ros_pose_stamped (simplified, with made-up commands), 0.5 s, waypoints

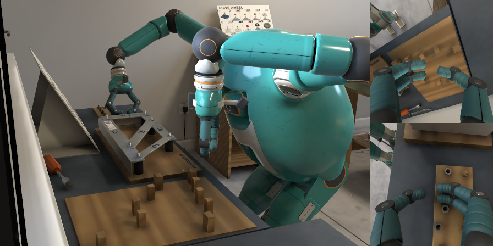R 414 -352 11, 1 52 -85, 99 9 7, 19, tips 0 -19 129, 12 18 131, -12 18 131. L 430 403 137, 0 -1 -100, 51 86 -1, 19, tips 0 19 129, 12 -18 131, -12 -17 130. Base. Camera 830 1262 504, -36 -88 -30, -93 37 1
right_pose: {position: {x: 0.4136, y: -0.3521, z: 0.0109}, orientation: {x: -0.641, y: -0.717, z: -0.207, w: 0.177}}
right_gripper: {position: 0.0191}
right_thumb: {thumb_x: 0.0000, thumb_y: -0.0186, thumb_z: 0.1293}
right_index: {index_x: 0.0115, index_y: 0.0176, index_z: 0.1308}
right_middle: {middle_x: -0.0115, middle_y: 0.0177, middle_z: 0.1306}
left_pose: {position: {x: 0.4296, y: 0.4026, z: 0.1369}, orientation: {x: 0.265, y: 0.964, z: -0.005, w: 0.002}}
left_gripper: {position: 0.0193}
left_thumb: {thumb_x: 0.0000, thumb_y: 0.0189, thumb_z: 0.1295}
left_index: {index_x: 0.0115, index_y: -0.0178, index_z: 0.1307}
left_middle: {middle_x: -0.0115, middle_y: -0.0172, middle_z: 0.1305}
base: {forward: 0.0000, left: 0.0000, turn_left: 0.000}

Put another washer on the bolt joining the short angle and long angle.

right_pose: {position: {x: 0.4170, y: -0.3587, z: 0.0249}, orientation: {x: -0.648, y: -0.719, z: -0.191, w: 0.163}}
right_gripper: {position: 0.0195}
right_thumb: {thumb_x: 0.0000, thumb_y: -0.0185, thumb_z: 0.1293}
right_index: {index_x: 0.0115, index_y: 0.0170, index_z: 0.1308}
right_middle: {middle_x: -0.0115, middle_y: 0.0180, middle_z: 0.1307}
left_pose: {position: {x: 0.4296, y: 0.4024, z: 0.1370}, orientation: {x: 0.265, y: 0.964, z: -0.005, w: 0.002}}
left_gripper: {position: 0.0192}
left_thumb: {thumb_x: 0.0000, thumb_y: 0.0192, thumb_z: 0.1293}
left_index: {index_x: 0.0115, index_y: -0.0175, index_z: 0.1308}
left_middle: {middle_x: -0.0115, middle_y: -0.0179, middle_z: 0.1306}
base: {forward: 0.0000, left: 0.0001, turn_left: 0.000}
